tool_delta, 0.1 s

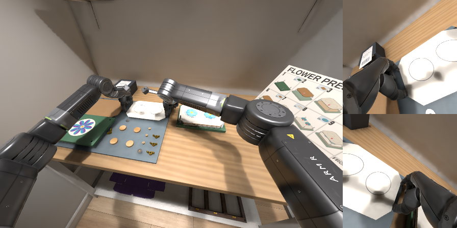R -20 409 499, -6 100 2, 18 -1 98, 39, tips 13 9 124, 14 84 125, 6 44 74, -10 40 66, -21 39 60. L -249 408 539, 7 100 0, -17 1 -99, 40, tips 12 -9 124, 14 -85 125, 6 -44 75, -10 -40 66, -21 -39 60. Base. Head 0 30. Camera 433, 0 65 76, 100 0 0

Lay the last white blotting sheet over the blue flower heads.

R503499491500500499501t503499500i501501500m500500500r500500500l500500500 L504500491500500501501t504501500i501500500m500500500r500500500l500500500 B500500500
